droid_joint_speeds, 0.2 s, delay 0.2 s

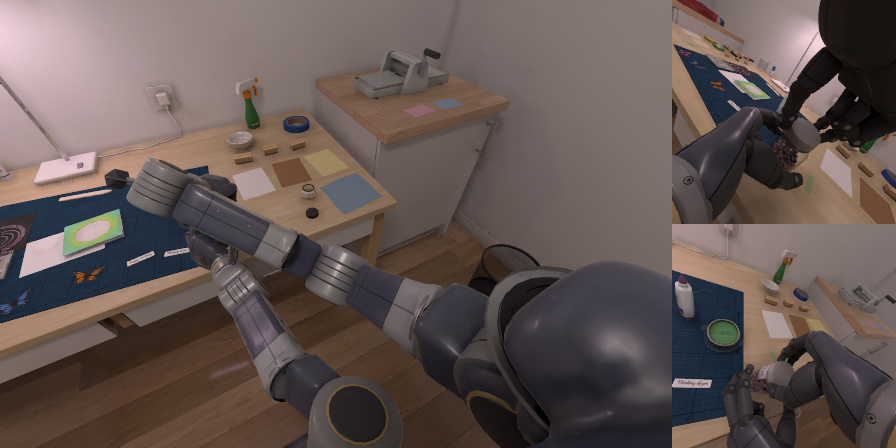R joints -14 61 -35 66 -9 -99 73, 632 4 133, 19 6 -98, 81 -57 12, 36, tips 22 21 124, 23 70 125, 4 73 124, -10 43 56, -22 42 51. L joints -78 67 107 79 -54 10 58, 636 8 80, 86 -41 -31, -47 -87 -14, 73, tips 15 -3 125, 24 -91 125, 6 -91 125, -10 -40 66, -22 -40 59. Torso joints 454. Camera 105 -37 566, 61 -32 -72, -46 -89 0

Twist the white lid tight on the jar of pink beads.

[0.00, 0.00, 0.00, 0.00, 0.00, 0.00, 0.00, 0.78, 0.000, 0.000, 0.000, 0.000, 0.000, 0.000, 0.000, 0.000, 0.000, 0.000, 0.000, 0.000, 0.000, 0.000, 0.000, -0.36, -0.22, -0.03, 0.40, 0.12, -0.20, 0.21, 0.24, 0.000, 0.000, 0.000, 0.000, 0.000, 0.000, 0.000, 0.000, 0.000, 0.000, 0.000, 0.000, 0.000, 0.000, 0.000, 0.000]
